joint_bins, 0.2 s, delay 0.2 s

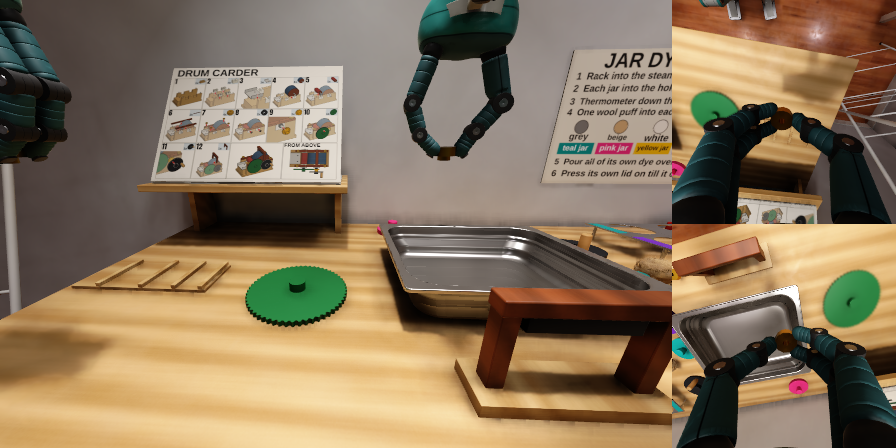R joints 98 66 -66 100 103 -98 -8, 461 -206 1090, 3 1 -100, 42 91 2, 14, tips 0 -15 145, 12 17 146, -12 14 146. L joints 104 68 -75 100 -73 93 137, 459 209 1089, 1 -1 -100, 15 99 -1, 13, tips 0 15 145, 12 -15 146, -12 -14 146. Torso joints 482. Base. Head -12 17. Camera 200 -19 1083, 93 -20 -30, -21 -98 0

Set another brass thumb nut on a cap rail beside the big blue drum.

128 128 128 129 128 128 128 0 128 128 128 128 128 128 128 128 128 128 128 128 129 128 128 128 0 128 128 128 128 128 128 128 128 128 128 122 101 126 128 128
